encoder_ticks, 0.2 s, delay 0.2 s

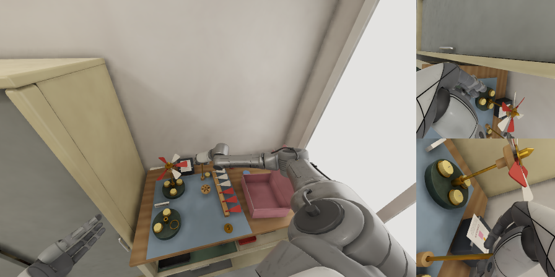R joints 36 60 -59 89 49 -23 -19, 720 -386 961, 44 -24 -86, 53 85 3, 9, tips 17 33 122, 18 69 123, 7 47 80, -11 43 72. L joints 4 30 0 144 -135 79 -37, 465 113 1213, 54 -84 -1, -45 -30 84, 104, tips 9 10 133, 25 -112 135, 6 -113 135, -11 -113 131. Torso joints 909. Base. Camera 129 -50 1627, 69 -45 -56, -55 -84 0
2462,2735,1373,3059,2607,1789,1832,9,17,33,122,18,69,123,7,47,80,-11,43,72,2097,2387,2046,3692,509,2947,1627,104,9,10,133,25,-112,135,6,-113,135,-11,-113,131,909,0,0,2048

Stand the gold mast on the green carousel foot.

2462,2735,1374,3059,2606,1789,1833,2,17,38,122,18,64,123,7,47,81,-11,43,72,2097,2387,2046,3692,509,2947,1627,104,9,10,133,25,-112,135,6,-113,135,-11,-113,131,909,0,0,2048
